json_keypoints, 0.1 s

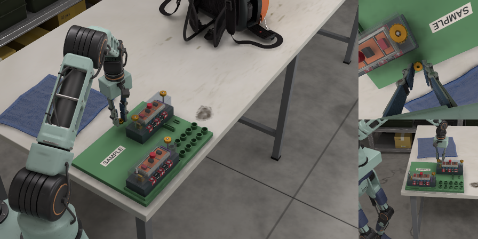R 426 430 923, 1 0 -100, -98 -21 -1, 23. Base. Camera -101 -791 2066, 40 64 -66, 84 -54 0
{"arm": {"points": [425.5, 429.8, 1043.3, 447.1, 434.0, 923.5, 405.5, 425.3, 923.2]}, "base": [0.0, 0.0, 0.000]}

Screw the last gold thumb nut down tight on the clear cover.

{"arm": {"points": [423.9, 423.7, 1083.3, 440.8, 427.3, 963.4, 408.8, 419.7, 963.2]}, "base": [0.1, 0.0, 0.000]}
